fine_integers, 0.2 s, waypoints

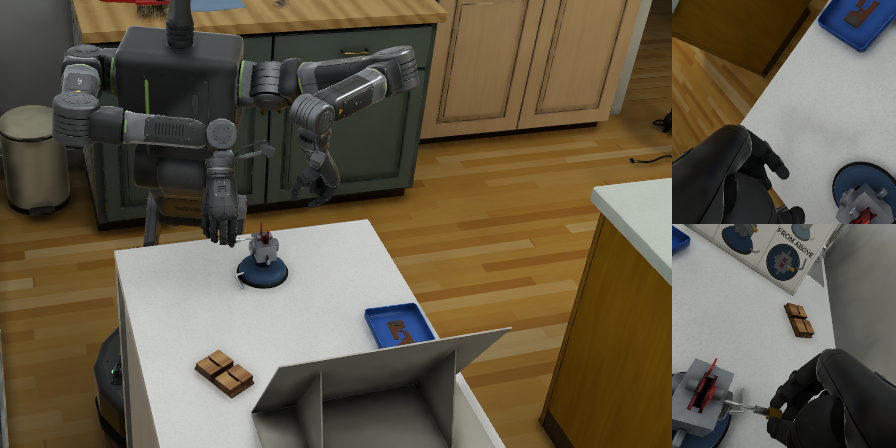R 416 172 107, 1 2 -100, 99 14 2, 2, tips 16 37 124, 22 58 127, 4 50 124, -13 48 122, -27 49 109. L 358 329 185, -6 -49 -87, 21 -86 47, 18, tips 15 -24 124, 15 -70 126, 7 -44 74, -10 -40 66, -21 -39 59. Base. Camera 2086 355 1339, -82 2 -57, -3 100 8
41642,17232,10685,-20622,-23668,-387,238,1611,3652,12447,2183,5783,12664,417,4997,12362,-1264,4799,12193,-2713,4943,10913,35752,32904,18528,26195,2593,-1524,1841,1474,-2354,12426,1508,-6979,12556,655,-4411,7448,-978,-3980,6568,-2149,-3929,5936,0,0,0

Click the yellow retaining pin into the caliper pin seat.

41646,17265,10684,-20981,-23456,-433,0,1918,4692,12131,2028,4563,12256,417,4981,12353,-1260,4858,12189,-2706,4939,10913,35747,32959,18503,26190,2593,-1534,1816,1492,-2335,12427,1452,-6884,12556,649,-4414,7398,-997,-3965,6564,-2133,-3950,5943,10,-13,-11
